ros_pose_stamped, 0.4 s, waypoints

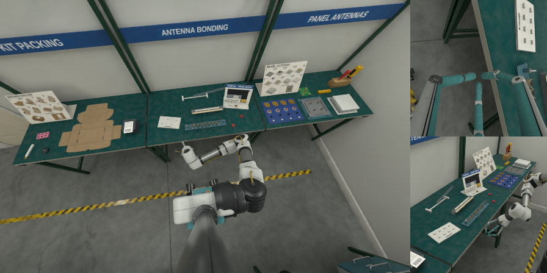R 474 99 35, 55 16 -82, 66 -69 30, 14, tips 0 -13 199, 12 6 199, -12 7 200. Base. Camera 39 -14 1161, 41 -6 -91, -16 -99 0
pose: {position: {x: 0.4738, y: 0.0987, z: 0.0354}, orientation: {x: 0.870, y: 0.391, z: 0.296, w: 0.041}}
gripper: {position: 0.0142}
thumb: {thumb_x: 0.0000, thumb_y: -0.0134, thumb_z: 0.1991}
index: {index_x: 0.0118, index_y: 0.0064, index_z: 0.1994}
middle: {middle_x: -0.0120, middle_y: 0.0069, middle_z: 0.1996}
base: {forward: 0.0000, left: 0.0000, turn_left: 0.000}

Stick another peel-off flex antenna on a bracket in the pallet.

pose: {position: {x: 0.5328, y: 0.0855, z: 0.0158}, orientation: {x: 0.846, y: 0.302, z: 0.431, w: 0.082}}
gripper: {position: 0.0137}
thumb: {thumb_x: 0.0000, thumb_y: -0.0136, thumb_z: 0.1992}
index: {index_x: 0.0120, index_y: 0.0065, index_z: 0.1995}
middle: {middle_x: -0.0119, middle_y: 0.0068, middle_z: 0.1993}
base: {forward: -0.0007, left: 0.0000, turn_left: 0.000}
